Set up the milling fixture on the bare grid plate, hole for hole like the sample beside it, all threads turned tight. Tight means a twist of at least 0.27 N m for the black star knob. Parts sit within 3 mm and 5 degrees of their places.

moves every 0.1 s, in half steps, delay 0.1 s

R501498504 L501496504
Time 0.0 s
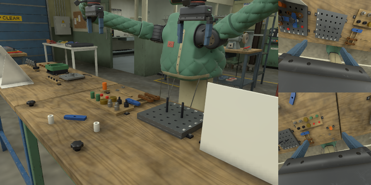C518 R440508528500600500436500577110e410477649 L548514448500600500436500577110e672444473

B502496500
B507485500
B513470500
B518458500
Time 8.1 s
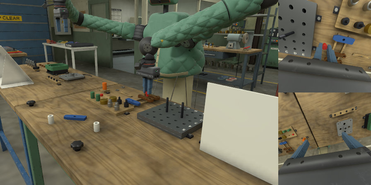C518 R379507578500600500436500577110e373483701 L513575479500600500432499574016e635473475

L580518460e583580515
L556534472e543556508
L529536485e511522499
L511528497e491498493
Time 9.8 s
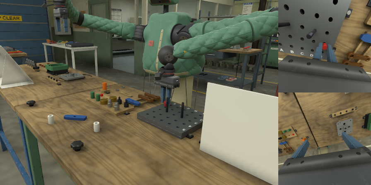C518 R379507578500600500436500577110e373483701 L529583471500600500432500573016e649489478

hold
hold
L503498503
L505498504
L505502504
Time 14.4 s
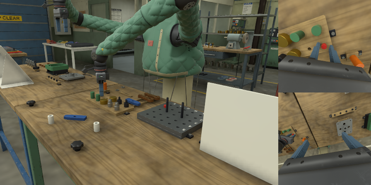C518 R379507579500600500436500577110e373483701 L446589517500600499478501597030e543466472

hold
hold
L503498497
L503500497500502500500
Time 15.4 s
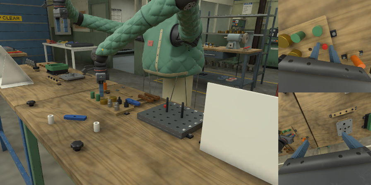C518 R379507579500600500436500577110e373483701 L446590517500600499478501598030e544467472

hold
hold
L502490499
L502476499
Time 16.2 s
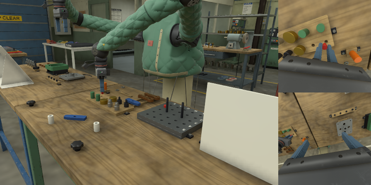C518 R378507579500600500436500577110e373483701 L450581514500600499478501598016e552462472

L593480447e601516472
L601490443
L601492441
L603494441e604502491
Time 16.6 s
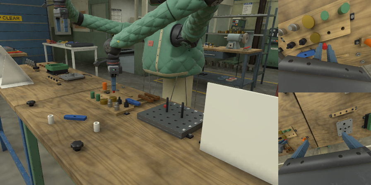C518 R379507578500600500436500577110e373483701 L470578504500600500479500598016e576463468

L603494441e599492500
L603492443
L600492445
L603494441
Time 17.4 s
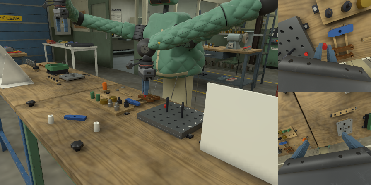C518 R379507578500600500436500577110e373483701 L510577482499600500479500598016e628477472

L596492446e615590526
L598492444e613600533
L598492446
L596492446
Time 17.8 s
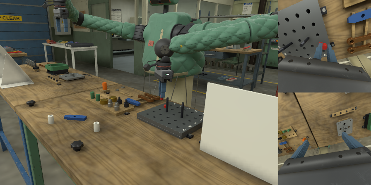C518 R379507578500600500436500577110e373483701 L530576471499600500479500598016e655501480

L589492448
L591494448e565620551
L591498448e552600552
L583510454
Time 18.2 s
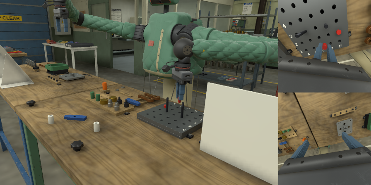C518 R379507578500600500436500577110e373483701 L548576461499600500479500598016e670530493

L561526467
L536534481
L515530492
L502516499
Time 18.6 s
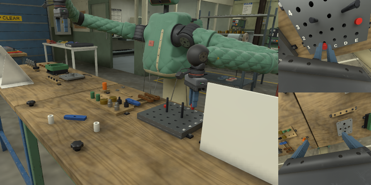C518 R379507578500600500436500577110e373483701 L557582456500600500478500598016e675540499

L501506502
hold
hold
hold
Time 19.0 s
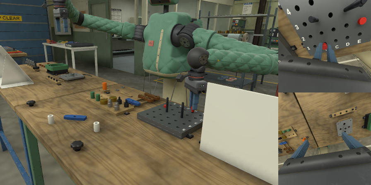C518 R379507578500600500436500577110e373483701 L557583456500600500478500598016e675540500

hold
hold
L496494505
hold
hold
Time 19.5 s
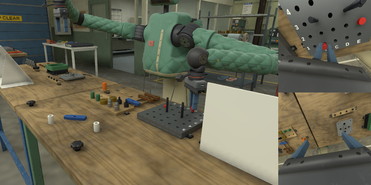C518 R379507578500600500436500577110e373483701 L556583456500600500478501598016e675539499

L501496504
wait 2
L501498502
L501502502
L501506502
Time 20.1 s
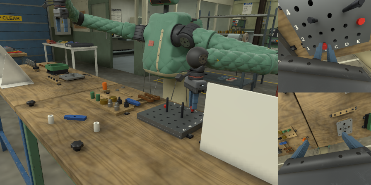C518 R379507578500600500436500577110e373483701 L556583456500600500478500598016e675540499

L501506502
L501508502
L501508502
L499510502
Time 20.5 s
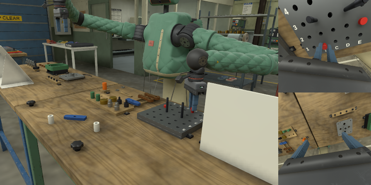C518 R379507578500600500436500577110e373483701 L557585456500600500478500598016e675540500

L499512502
L499508502
L499504502
hold
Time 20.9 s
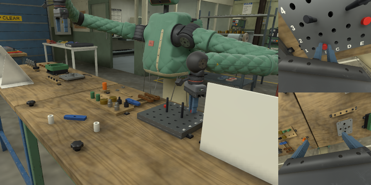C518 R379507578500600500436500577110e373483701 L557588456500600500478500598016e675540500

hold
L499498504499500502510
L499498504499500502508
hold
L499496502500500500500
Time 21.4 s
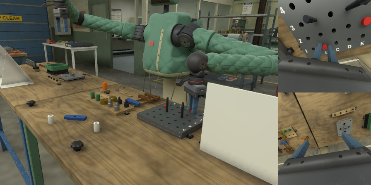C518 R379507578500600500436500577110e373483701 L556588456500600500478500598024e675540500

L501494502
L501482502
L501466504
L489438509
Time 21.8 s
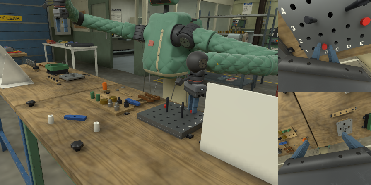C518 R379507578500600500436500577110e373483701 L557585456500600500478500598024e675540500

L473420515500500500526
L444420528e458404443
L420440540
L408462547
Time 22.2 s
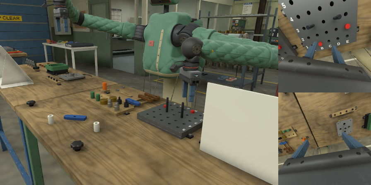C518 R379507578500600500436500577110e373483701 L546571461500600500478500598050e668525490

L410478548
L410488548
L408494547
L406498549
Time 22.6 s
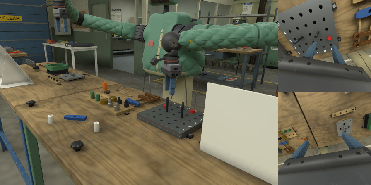C518 R379507578500600500436500577110e373483701 L527569469501600500478500598050e652495479

L398498553
L391498555
L389498556e344408471
L389500556e344428478
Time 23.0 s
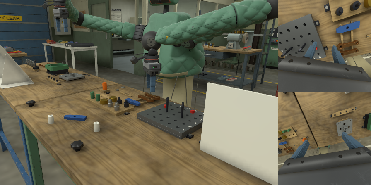C518 R379507578500600500436500577110e373483701 L506569479501600500478500598050e625471472

L389500556e345442484
L390500555e345452490
L390506555e346464495
L391518555e341468504
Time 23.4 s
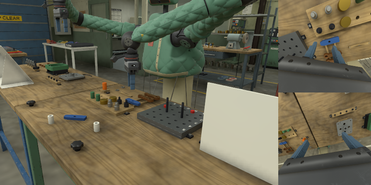C518 R379507578500600500436500577110e373483701 L483570489501600500478500598050e595460469

L401538550e344480509
L418554542
L446568529
L473572515
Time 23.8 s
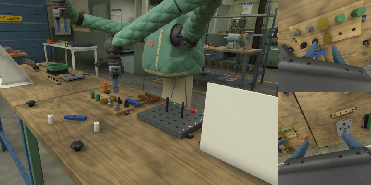C518 R378507579500600500436500577110e373483701 L465580497501600500478500598050e570458470

L493556504
L500536500
hold
L502502501
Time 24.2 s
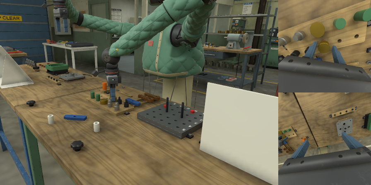C518 R379507578500600500436500577110e373483701 L464589497500600500478500598050e565461469

hold
hold
L502498501
hold
L504498499
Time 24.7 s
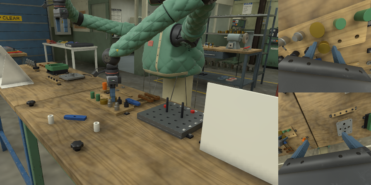C518 R379507579500600500436500577110e373483701 L464589497500600500478500598050e565462469

L504498499
hold
hold
L506496500
L509496498500500500495
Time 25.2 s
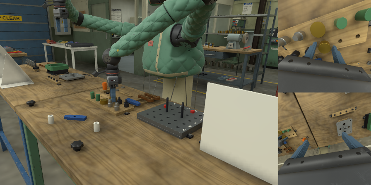C518 R379507578500600500436500577110e373483701 L464589497500600500478500598050e566462469

hold
L504500501
L502500501500500500460
L502498501500500500460
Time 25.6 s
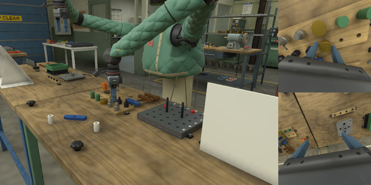C518 R379507579500600500436500577110e373483701 L465589497500600500478500598038e566462469

L502498499500500500490
L502498499498500499490
L502498499498500501490
hold
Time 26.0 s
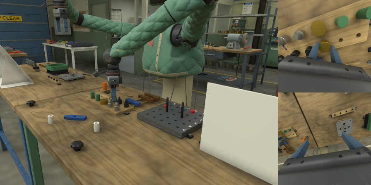C518 R379507579500600500436500577110e373483701 L465589497500600500478500598037e566462469

hold
hold
hold
L502486499
L503468497
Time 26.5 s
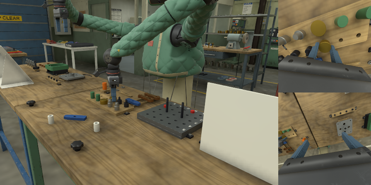C518 R379507579500600500436500577110e373483701 L465589497500600500478500598037e567461469

L510440492
L521420483e541482503
L543414470
L565428454
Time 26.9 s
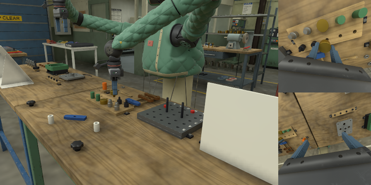C518 R379507578500600500436500577110e373483701 L469575494499600499478501598037e578457470

L581450441
L587468435
L592480430501498498500e601534495
L592486430e603544495
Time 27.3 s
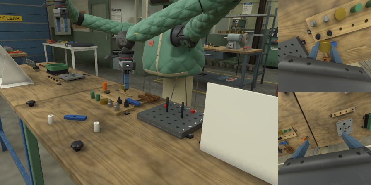C518 R379507578500600500436500577110e373483701 L486568481499600500478500598037e602460470

L594490430
L591490432
L591488434
L591488434
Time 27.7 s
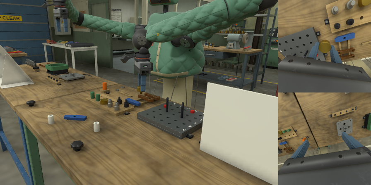C518 R379507578500600500436500577110e373483701 L505566468499600500478500598037e626470473

L591490434e587564514
L591490432e587576516
L591490432
L592488430
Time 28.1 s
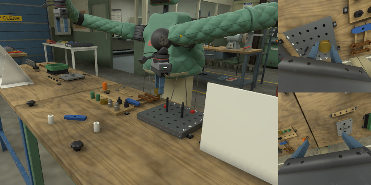C518 R379507578500600500436500577110e373483701 L524565454499600500478500597037e647488478

L591488432
L591488434
L585496439
L573510447
